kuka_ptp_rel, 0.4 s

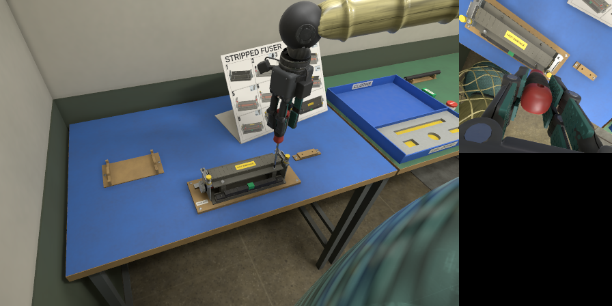R joints 142 72 35 131 -83 -77 -128, 526 -370 239, 0 0 -100, -1 -100 0, 31. Torso joints 703. Base. Camera 174 101 671, 55 -47 -69, -63 -78 3

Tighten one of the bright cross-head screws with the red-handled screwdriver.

PTP_REL {A1 -0.06, A2 -0.54, A3 -0.53, A4 0.03, A5 -0.50, A6 0.51, A7 29.73}
GRIP(21.7)
